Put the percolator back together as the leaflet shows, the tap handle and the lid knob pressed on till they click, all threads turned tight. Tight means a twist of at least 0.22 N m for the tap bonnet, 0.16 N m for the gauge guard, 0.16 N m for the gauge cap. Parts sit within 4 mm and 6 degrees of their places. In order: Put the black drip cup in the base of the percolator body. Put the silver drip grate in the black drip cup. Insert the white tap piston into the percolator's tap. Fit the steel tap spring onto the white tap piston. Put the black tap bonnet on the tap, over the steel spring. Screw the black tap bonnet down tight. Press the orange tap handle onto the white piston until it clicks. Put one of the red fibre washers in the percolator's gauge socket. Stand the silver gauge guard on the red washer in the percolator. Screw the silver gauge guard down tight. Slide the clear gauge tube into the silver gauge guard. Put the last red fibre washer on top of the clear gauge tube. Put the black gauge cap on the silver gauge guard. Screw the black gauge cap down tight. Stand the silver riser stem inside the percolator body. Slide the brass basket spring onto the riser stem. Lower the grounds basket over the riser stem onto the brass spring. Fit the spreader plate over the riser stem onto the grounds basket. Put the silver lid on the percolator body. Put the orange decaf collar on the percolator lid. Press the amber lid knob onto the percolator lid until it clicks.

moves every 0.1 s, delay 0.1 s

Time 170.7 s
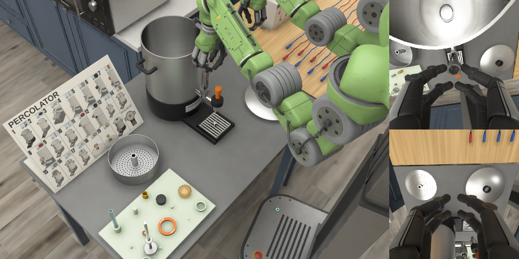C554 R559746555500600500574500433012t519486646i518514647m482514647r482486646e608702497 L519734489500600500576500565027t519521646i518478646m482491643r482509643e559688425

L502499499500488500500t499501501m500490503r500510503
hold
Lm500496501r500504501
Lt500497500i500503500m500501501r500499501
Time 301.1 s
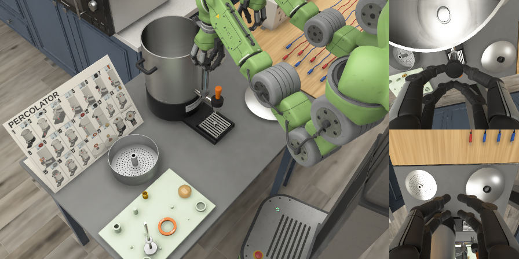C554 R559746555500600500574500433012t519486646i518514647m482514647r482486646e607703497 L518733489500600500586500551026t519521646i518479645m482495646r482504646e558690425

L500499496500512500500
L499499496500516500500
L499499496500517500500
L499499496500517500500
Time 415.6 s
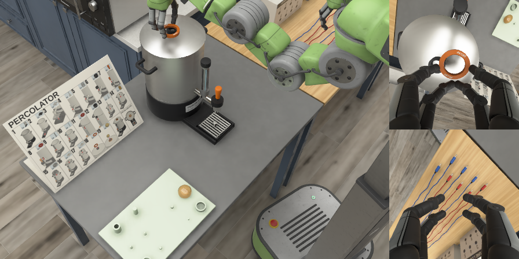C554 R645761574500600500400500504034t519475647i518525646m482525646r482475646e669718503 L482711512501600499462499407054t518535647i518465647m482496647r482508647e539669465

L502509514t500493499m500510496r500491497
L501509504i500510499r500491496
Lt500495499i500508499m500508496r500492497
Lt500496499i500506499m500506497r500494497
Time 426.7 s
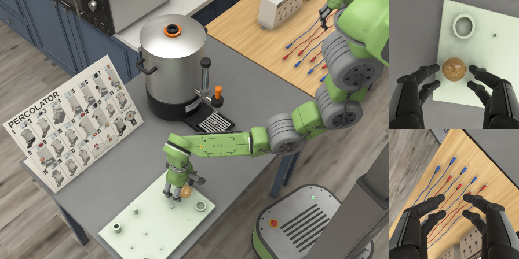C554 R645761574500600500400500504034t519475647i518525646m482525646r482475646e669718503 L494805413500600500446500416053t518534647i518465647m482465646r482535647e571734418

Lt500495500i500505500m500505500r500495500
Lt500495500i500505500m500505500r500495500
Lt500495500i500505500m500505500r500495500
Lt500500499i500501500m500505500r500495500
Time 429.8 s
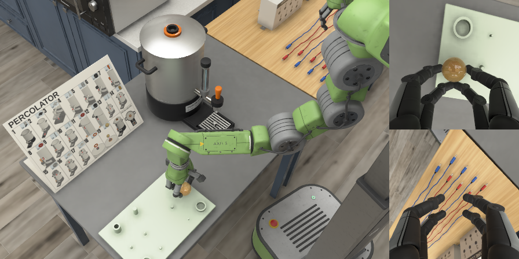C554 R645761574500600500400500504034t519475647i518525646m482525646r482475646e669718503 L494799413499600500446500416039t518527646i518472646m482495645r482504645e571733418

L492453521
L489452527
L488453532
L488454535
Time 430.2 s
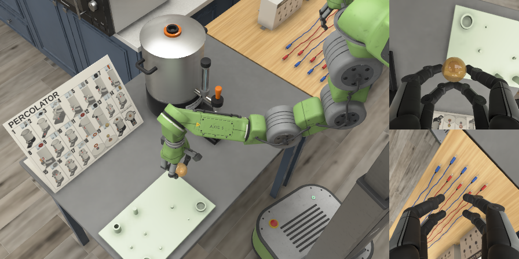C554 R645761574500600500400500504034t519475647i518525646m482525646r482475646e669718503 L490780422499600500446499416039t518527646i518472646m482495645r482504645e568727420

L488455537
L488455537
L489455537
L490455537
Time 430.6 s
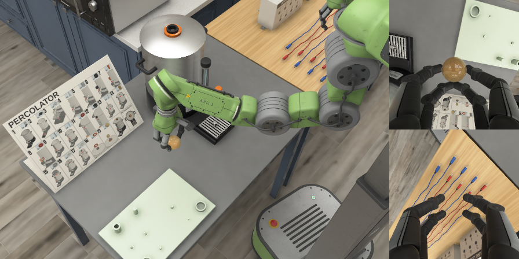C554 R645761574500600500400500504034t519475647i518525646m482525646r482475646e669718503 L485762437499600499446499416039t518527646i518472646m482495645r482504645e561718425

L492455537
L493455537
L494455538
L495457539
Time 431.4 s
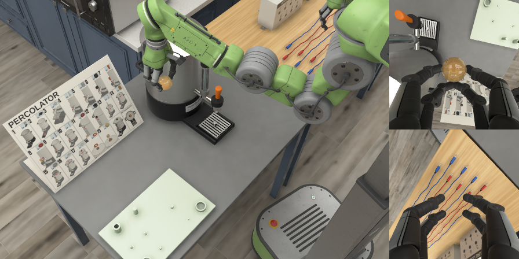C554 R645761574500600500400500504034t519475647i518525646m482525646r482475646e669718503 L479728470500600500446500416039t518527646i518472646m482495645r482504645e548690440

L501467548
L503471550
L505476552e490478532
L507481554e491482533
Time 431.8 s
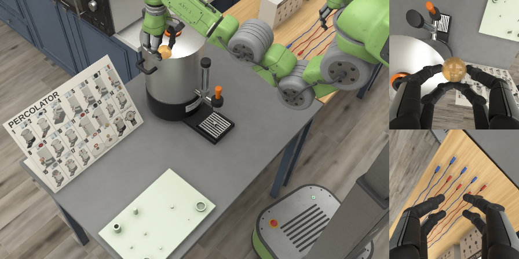C554 R645761574500600500400500504034t519475647i518525646m482525646r482475646e669718503 L479715490500600499446500416039t518527646i518472646m482495645r482504645e543677451

L509488554e494486533
L510492552e496488532
L510497544
L509500534
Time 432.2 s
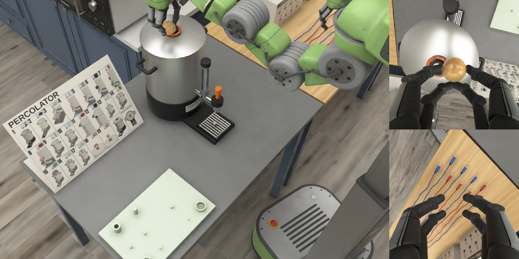C554 R645761574500600500400500504034t519475647i518525646m482525646r482475646e669718503 L482711512500600499446499416039t518527646i518472646m482495645r482504645e540669464

L506505520
L503508509
hold
hold
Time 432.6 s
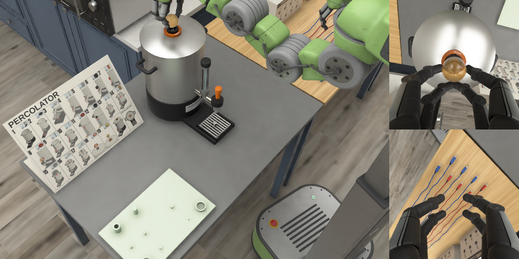C554 R645761574500600500400500504034t519475647i518525646m482525646r482475646e669718503 L484713520500600500447500416039t518527646i518472646m482495645r482504645e540668470

L501500498
hold
hold
hold
hold
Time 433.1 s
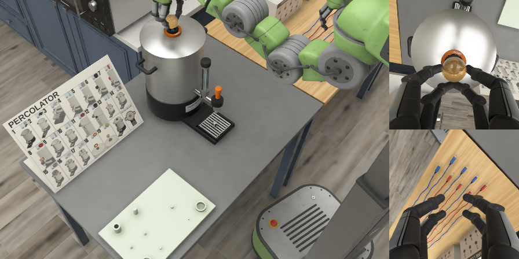C554 R645761574500600500400500504034t519475647i518525646m482525646r482475646e669718503 L484713520500600500446500416039t518527646i518472646m482495645r482504645e540669470

hold
hold
hold
L502499498
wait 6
L502500499
L502501499
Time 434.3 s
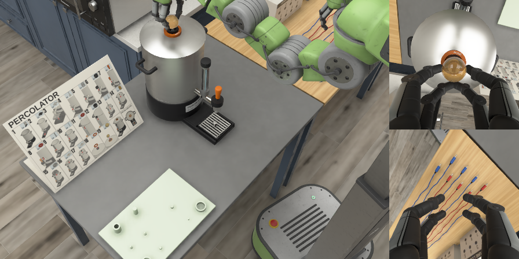C554 R645761574500600500400500504034t519475647i518525646m482525646r482475646e669718503 L484713520500600500446500416039t518527646i518472646m482495645r482504645e540669470

L502502499
L502502498
hold
hold
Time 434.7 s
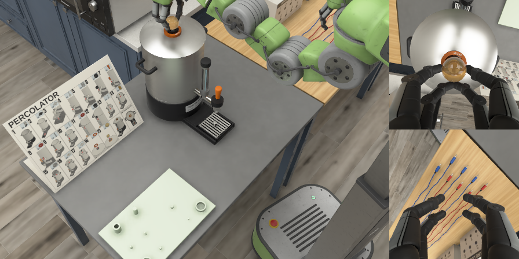C554 R645761574500600500400500504034t519475647i518525646m482525646r482475646e669718503 L484714520500600500446500416039t518527646i518472646m482495645r482504645e540670470

hold
L502500499500500499500
L502502500
L501504500
L501505499
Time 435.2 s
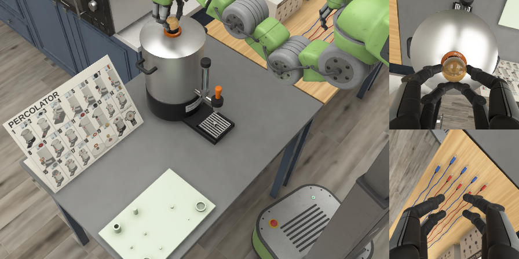C554 R645761574500600500400500504034t519475647i518525646m482525646r482475646e669718503 L484715520501600500446500416039t518527646i518472646m482495645r482504645e540670470

L502505498
hold
hold
hold
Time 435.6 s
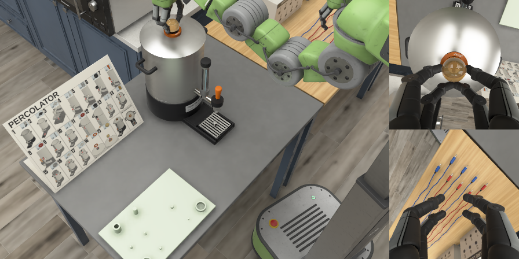C554 R645761574500600500400500504034t519475647i518525646m482525646r482475646e669718503 L484717520501600500446500416039t518527646i518472646m482495645r482504645e540672469

L501499499
L501500499
L501502499
L502505498
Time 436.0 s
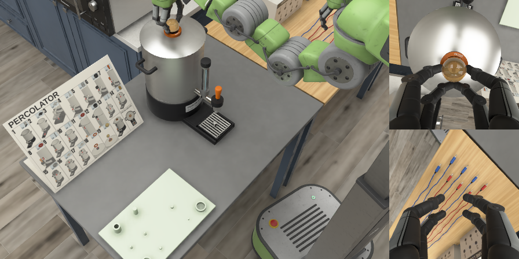C554 R645761574500600500400500504034t519475647i518525646m482525646r482475646e669718503 L484717520501600500446500416039t518527646i518472646m482495645r482504645e540672470

L502506498
L502509499
L501511499
L501512499
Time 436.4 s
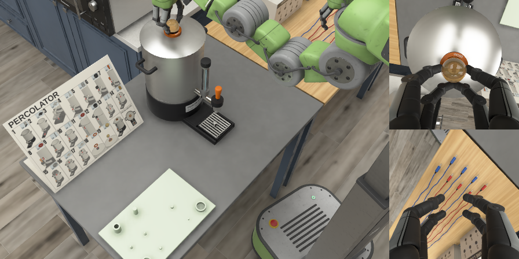C554 R645761574500600500400500504034t519475647i518525646m482525646r482475646e669718503 L484718520500600500447500416038t518526645i518472646m482495645r482504645e540673470

L501513499
L501513499
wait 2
L500503499
L501504499
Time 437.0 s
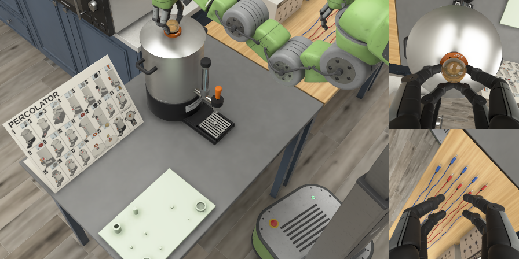C554 R645761574500600500400500504034t519475647i518525646m482525646r482475646e669718503 L484718520500600500446500416038t518526645i518472645m482495645r482504645e540673470

L502502499
L502499499t500475491i500537485m500531479r500469479
L502499499t500491498i500514497m500512495r500488495
Lt500501500i500500501m500500501r500501500
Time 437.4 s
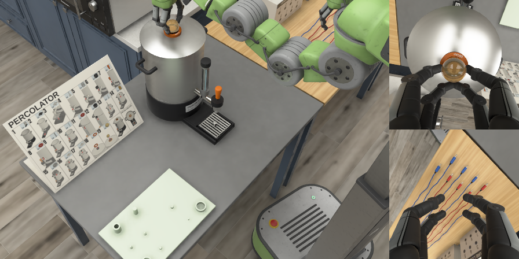C554 R645761574500600500400500504034t519475647i518525646m482525646r482475646e669718503 L484718520501600500446500416039t518527645i518472646m482495645r482504645e540672470

Li500499500m500499500
Lt500501499i500499499m500499499r500501499
Lt500501499i500498499m500498499r500501499
Lt500505500i500495500m500493500r500506500
Lt500513501i500488501m500481501r500519501
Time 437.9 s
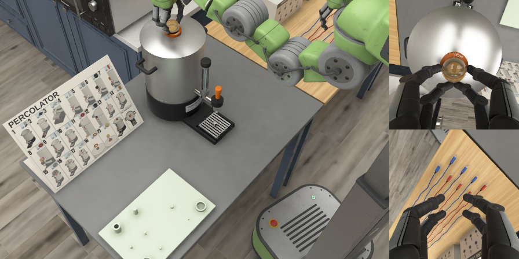C554 R645761574500600500400500504034t519475647i518525646m482525646r482475646e669718503 L484718520501600500446500416045t518530645i518469646m482492645r482507645e540672470

Lt500511501i500491500m500476501r500524501
Lt500505501i500496500m500480501r500521501
Lt500498500i500502500
Lt500496500i500504500
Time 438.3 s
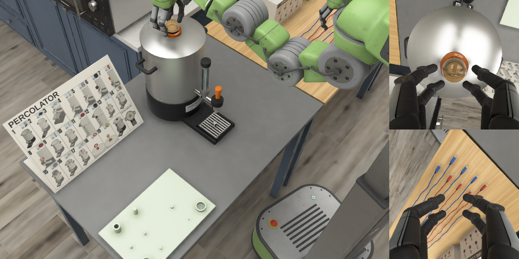C554 R645761574500600500400500504034t519475647i518525646m482525646r482475646e669718503 L484718520501600500446500416065t518541646i518460646m482470646r482529646e540672470

Lt500496500i500504500
Lt500496500i500503500m500499500
Lm500499500r500501500
hold
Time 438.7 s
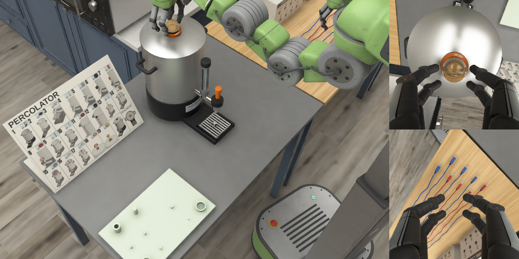C554 R645761574500600500400500504034t519475647i518525646m482525646r482475646e669718503 L484718520501600500446500416056t518536646i518464646m482466647r482534646e540672470

hold
L501490499
L501481499t500503500i500497500m500496500r500504500
L501474498t500509500i500492500m500491500r500509500e498484503
L501474497t500514500i500486500m500486500r500514500e497486503
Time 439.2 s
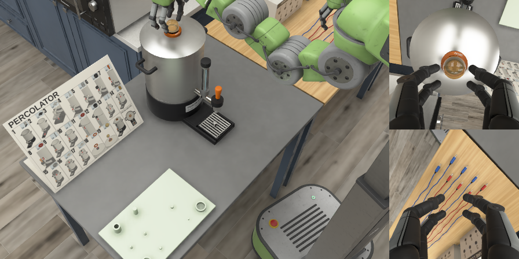C554 R645761574500600500400500504034t519475647i518525646m482525646r482475646e669718503 L484714520501600500446500416055t518536646i518464646m482465647r482535646e540669470

L497478492500499500500t500516500i500483500m500483500r500517500e495489500
L490484486500497500500e492490496
L482490476500494500500t500506500e489492490
L475492467500492500500
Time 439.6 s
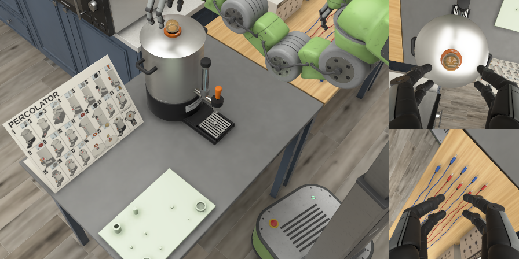C554 R645761574500600500400500504034t519475647i518525646m482525646r482475646e669718503 L482706518500600500448500415089t518553646i518447647m482448647r482552647e538665469

L471495458500491500500
L470497454500490500500
L471498452500489500500
L474499452500489500500
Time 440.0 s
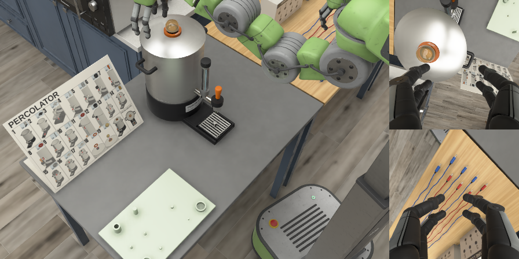C554 R645761574500600500400500504034t519475647i518525646m482525646r482475646e669718503 L470704502501600500459500409093t518555646i518445646m482445647r482555647e532662461

L476499451500490501500
L478499450500490501500
L480499452499490500500e487503478
L483498455499490500500
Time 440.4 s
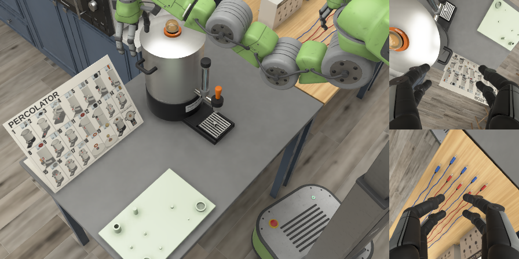C554 R645761574500600500400500504034t519475647i518525646m482525646r482475646e669718503 L460704483500600501473501404094t518555646i518445646m482445647r482555647e527662451

L488499464500492500500
L493499473500495501500
L498500485500497500500
hold
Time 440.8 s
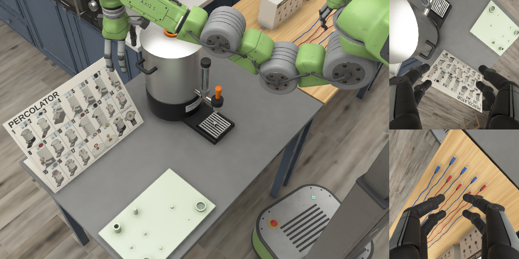C554 R644761574500600500400500504034t519475647i518525646m482525646r482475646e669718503 L453704467501600501484501401094t518555646i518445646m482445647r482555647e524663443

L502498500
hold
hold
L502499499
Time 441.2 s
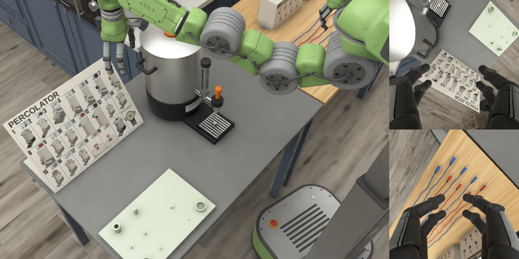C554 R645761574500600500400500504034t519475647i518525646m482525646r482475646e669718503 L453704466501600501485501401094t518555646i518445646m482445647r482555647e523662443

hold
hold
hold
hold
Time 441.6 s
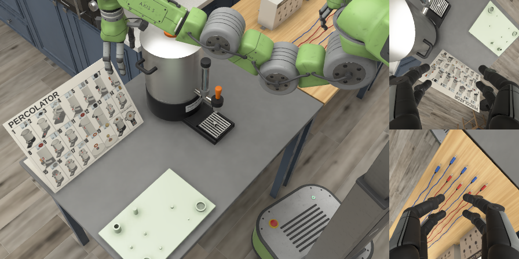C554 R644761574500600500400500504034t519475647i518525646m482525646r482475646e669718503 L453704466501600501485501401094t518555646i518445646m482445647r482555647e523662443

hold
hold
hold
hold
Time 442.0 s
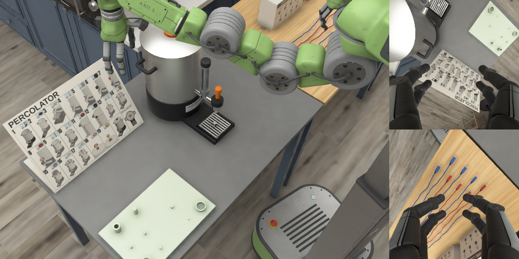C554 R645761574500600500400500504034t519475647i518525646m482525646r482475646e669718503 L453704466501600501485501401094t518555646i518445646m482445647r482555647e523662443

hold
hold
hold
hold
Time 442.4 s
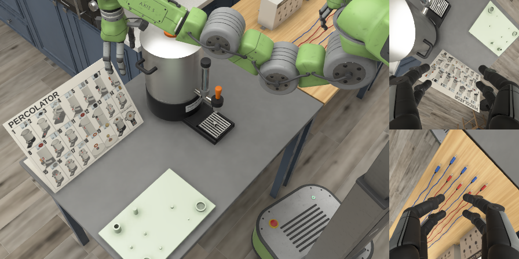C554 R644761574500600500400500504034t519475647i518525646m482525646r482475646e669718503 L453704466501600501485501401094t518555646i518445646m482445647r482555647e523662443

done
